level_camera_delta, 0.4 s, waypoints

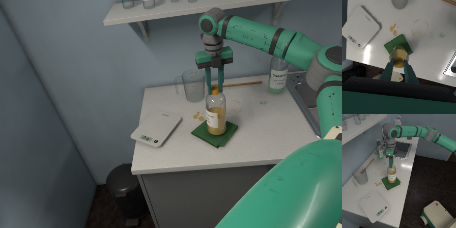R 94 587 854, 0 100 0, 99 0 12, 33. Camera 825, -9 62 78, 99 14 0

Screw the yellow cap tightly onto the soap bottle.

R500504500500549500490
